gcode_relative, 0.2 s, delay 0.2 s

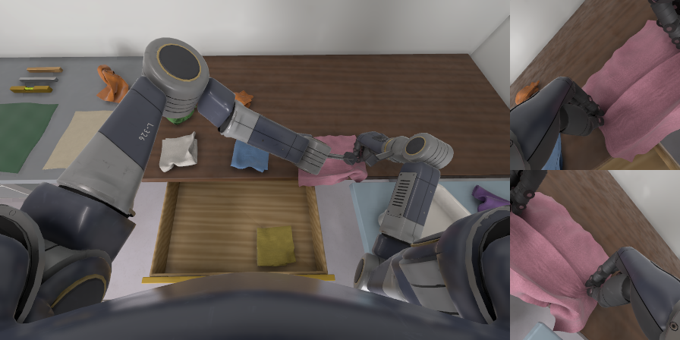R 445 -338 815, 0 -1 -100, 97 25 0, 0, tips 13 38 124, 22 47 125, 7 50 125, -12 47 122, -27 49 110. L 440 -154 815, 0 0 -100, -99 14 -1, 0, tips 15 -38 125, 21 -49 125, 4 -47 125, -13 -47 122, -28 -49 109. Base. Head 0 63. Camera 94 -1 1413, 45 0 -89, 0 -100 0

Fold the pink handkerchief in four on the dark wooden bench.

T1 G91 G1 X1.3 Y-0.2 Z5.7
T2 G91 G1 X0.1 Y-0.7 Z4.9 A0.0 B0.0 C0.0 S0.4
